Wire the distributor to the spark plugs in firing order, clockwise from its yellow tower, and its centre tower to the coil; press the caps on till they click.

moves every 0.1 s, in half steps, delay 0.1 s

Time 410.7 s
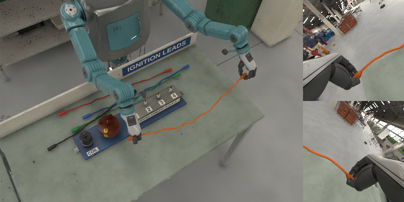C557 R486778387500600499529499404010t516534624i521560625m504559625e436759462 L619778470500600500429500571011t514465624i520439625m504440625e562755542

R500458500e503448507 L500460500e494446501
R500468500e503450507 L500468500e494448501
R500478500e502460508 L502478499e494456501
hold
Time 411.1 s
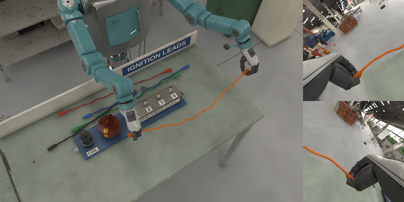C557 R486770387500600499529499404010t516534624i521560625m504559625e436748463 L619770470500600500429500571011t514465624i520439625m504440625e560743543

hold
hold
R501496497500500500500
L500494500500500500500
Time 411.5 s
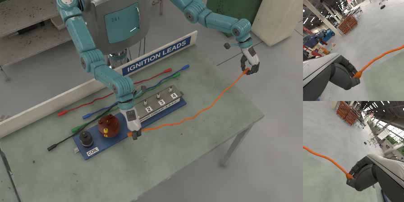C557 R486769387500600500529500404010t516534624i521560625m504559625e436746464 L619769470500600500429500571011t514465624i520439625m504440625e560741543

hold
hold
B496496500
L498500501 B489489500
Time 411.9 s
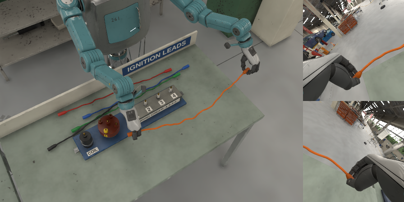C557 R486769387500600500529500404010t516534624i521560625m504559625e437745464 L619769470500600500429500571011t514465624i520439625m504440625e560740543

B479480500
B470471500
B463464500
B459460499
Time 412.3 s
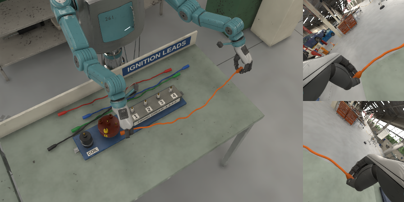C557 R475769389500600500529500404010t516534624i521560625m504559625e426745467 L608769473500600500429500571011t514465624i520439625m504440625e549741545

R498500501 L500498500 B456458499
Rt502521492m500492496 B456458500
B459460500
B464465500
